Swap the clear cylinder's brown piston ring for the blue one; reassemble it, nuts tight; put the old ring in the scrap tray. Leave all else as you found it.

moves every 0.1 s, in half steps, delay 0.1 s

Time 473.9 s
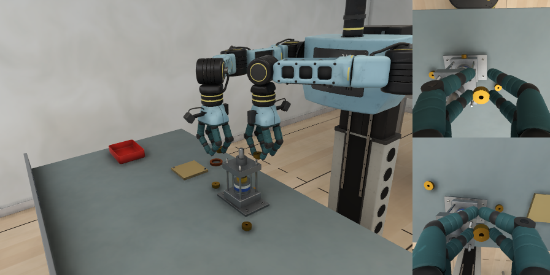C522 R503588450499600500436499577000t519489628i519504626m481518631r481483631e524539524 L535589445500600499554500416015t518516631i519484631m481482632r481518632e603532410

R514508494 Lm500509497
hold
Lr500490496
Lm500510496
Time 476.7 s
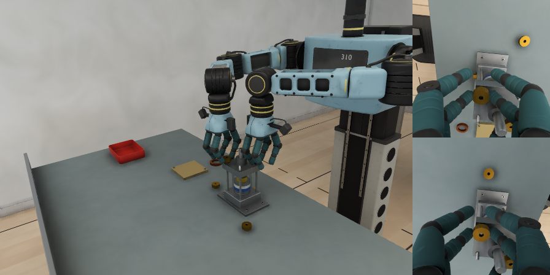C522 R507595454501600500570500572018t519482631i519515630m481519631r481480631e521543530 L534595443500600500427500431025t518521631i519479631m481482630r481518630e603537409

R496498480499346502500m500501500r500499500 L508498524500358500500m500506498r500494497
R501498479499346502500 L504498524500356500500r500494498
R506498478500346500500 L500498524500356500500r500495498
R510500480498346499500 L495498524500356500500m500505498
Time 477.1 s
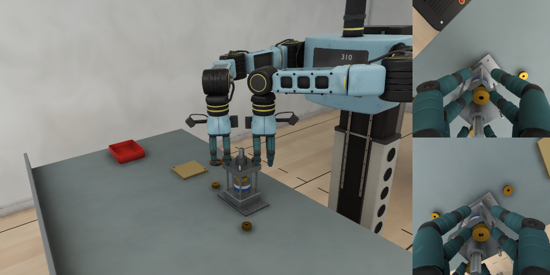C522 R505595451500600500491500600026t519479631i519521631m481521631r481479631e523543526 L535595447500600499499499400025t518521631i519479631m481482630r481518630e602536410

R508500488498398499500t500504500i500495500m500494500r500505500 L497498516500406500500t500495500i500504500m500500501r500501500
R502500501497492501500 L501498503500492500500m500498501r500502501
R496498513499576502500t500504500r500505500 L507498490500570500500i500504500r500502501
R494498522500626500500t500501500i500497499m500497499r500503499 L509498482500618500500t500499499i500503499m500503499r500497500
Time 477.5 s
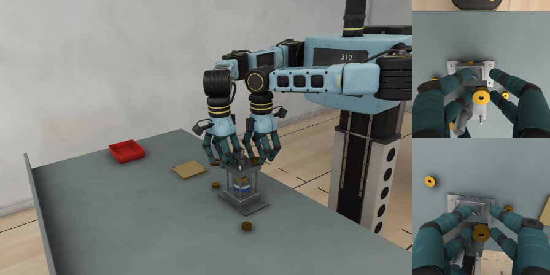C522 R506595448501600500437500577020t519481631i519518631m481519632r481481631e525542523 L534595449500600499552499414020t518517631i519481631m481481631r481520630e601535411

R497498525500646500500t500503499i500494497m500492497r500508497 L505500480500636500500t500495498i500509497m500511497r500489497
R500500527500652500500t500505498i500489496m500487495r500513495 L501500479500642500500t500493497i500512495m500515495r500485495
R506498525500654500500t500506498i500490496m500487495r500514495 L496498480500642500500r500486496
R511498523501654498500m500487495r500513495 L492498480500642500500i500506498
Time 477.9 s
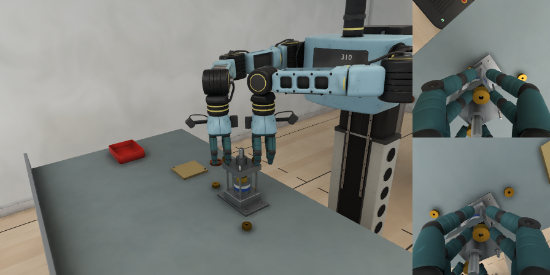C522 R505596452500600500507500600011t519485630i519512629m481518631r481482631e522543527 L535595446500600500484500401007t518512629i519489629m481482631r481519630e602536410

R516498521501654498500t500502499 L488498483500644500500r500487496
R520498518501654498500t500496502i500510504m500498500r500502500 L485498486500644500500
R515498511503602499500t500490502i500515504m500504500r500497500 L490500493500596500500t500501500i500499500m500512496r500488496
R503498504502510501500m500504500r500496500 L502498501500508500500t500505501i500493502m500507498r500494498
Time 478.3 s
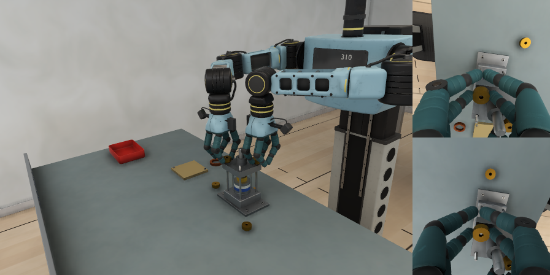C522 R507596455500600499581500559002t519488629i519507627m481518631r481482631e520544531 L533595443500600500418500443000t518509628i519494627m481482631r481518631e602537410

R491498496500424500500t500494501m500504499 L512498508497428501500t500510503i500487504m500499500r500501500e500492500
R487498489500374500500m500502500 L518498513497382501500t500510503i500486504m500497500r500503500e504492497
R488498483500354500500m500500499r500499500 L516500517500364500500e500490500
R492500480500348500500m500499500r500501500 L512500521500360500500r500502500
